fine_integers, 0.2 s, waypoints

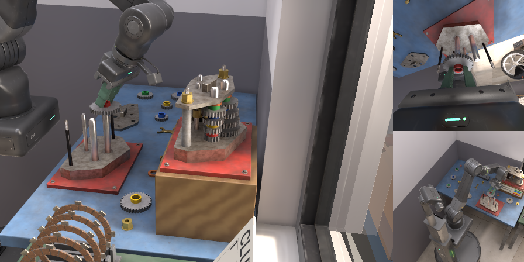R 426 -174 177, -47 18 -87, -35 -94 0, 23. Base. Camera 748 -1104 566, -10 90 -44, 99 12 3
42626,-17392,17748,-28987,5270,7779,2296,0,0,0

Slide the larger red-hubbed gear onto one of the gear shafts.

42588,-17334,16938,-28936,5503,7730,0,14,16,-5
